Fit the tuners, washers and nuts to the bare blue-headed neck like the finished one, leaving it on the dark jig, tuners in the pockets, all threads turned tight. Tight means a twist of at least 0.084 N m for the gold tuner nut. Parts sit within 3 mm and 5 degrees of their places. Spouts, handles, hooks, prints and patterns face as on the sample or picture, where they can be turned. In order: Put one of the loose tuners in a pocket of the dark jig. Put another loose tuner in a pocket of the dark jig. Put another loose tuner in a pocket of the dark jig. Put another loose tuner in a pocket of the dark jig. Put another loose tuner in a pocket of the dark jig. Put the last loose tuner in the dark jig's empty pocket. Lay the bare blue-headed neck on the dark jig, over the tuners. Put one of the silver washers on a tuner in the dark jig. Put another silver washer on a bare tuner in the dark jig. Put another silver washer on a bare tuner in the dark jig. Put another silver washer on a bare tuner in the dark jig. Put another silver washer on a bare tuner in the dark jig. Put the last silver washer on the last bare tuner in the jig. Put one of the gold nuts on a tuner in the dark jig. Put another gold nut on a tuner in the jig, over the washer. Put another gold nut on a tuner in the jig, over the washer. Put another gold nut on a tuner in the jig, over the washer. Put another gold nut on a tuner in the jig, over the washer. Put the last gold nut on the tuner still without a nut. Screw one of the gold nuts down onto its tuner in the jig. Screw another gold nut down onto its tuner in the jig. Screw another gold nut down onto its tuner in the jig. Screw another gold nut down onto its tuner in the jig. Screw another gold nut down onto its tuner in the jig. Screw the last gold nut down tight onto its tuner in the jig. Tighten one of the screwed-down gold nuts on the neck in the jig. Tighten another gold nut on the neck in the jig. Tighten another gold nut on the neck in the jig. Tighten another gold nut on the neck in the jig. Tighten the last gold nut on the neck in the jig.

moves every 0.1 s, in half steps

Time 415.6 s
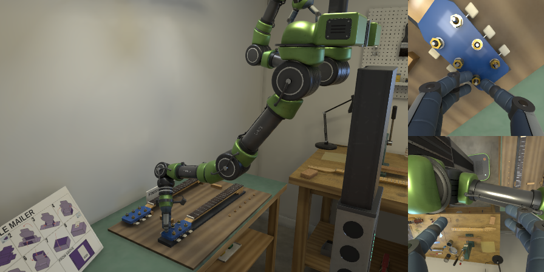C516 R610481613512598487417517554090t500446646i512553647m488553647e569509651 L462685549499600501521501402012t500515646i512486646m488486647e529602519

L505496496500334497500
L505496496500334497500
L504496498500334497500
L504496498500334497500
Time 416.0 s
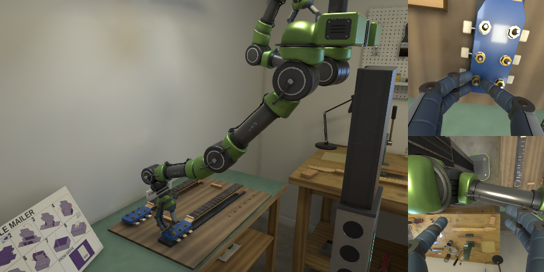C516 R610481613512598487417517554090t500446646i512553647m488553647e569509651 L462685549499600500589501455012t500515646i512486646m488486647e518595520

L504496498501334498500
L503496500501334498500
L503496500501334498500
L503496500503332500500
